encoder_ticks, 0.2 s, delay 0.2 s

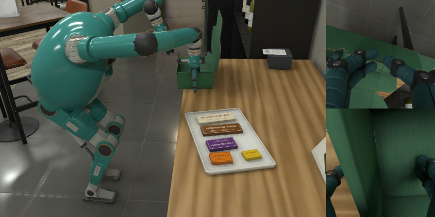R joints 128 54 -91 87 99 -82 -29, 584 -112 802, 5 -4 -100, 1 100 -4, 110, tips 0 -64 145, 12 63 147, -12 63 147. L joints 139 61 -80 129 91 -87 25, 445 69 900, 36 0 -93, -26 96 -10, 8, tips 0 13 145, 12 -11 146, -12 -13 146. Torso joints 309. Base. Camera 615 -1522 1487, -12 86 -50, 99 11 -3
3506,2658,1016,3041,3178,1120,1714,110,0,-64,145,12,63,147,-12,63,147,3624,2739,1141,3510,3087,1053,2330,8,0,13,145,12,-11,146,-12,-13,146,309,0,0,2048

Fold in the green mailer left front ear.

3500,2648,1005,3041,3165,1118,1718,107,0,-65,146,12,56,149,-12,63,147,3521,2937,1180,3513,3183,1169,1787,9,0,13,146,12,-13,146,-12,-12,146,308,0,0,2048
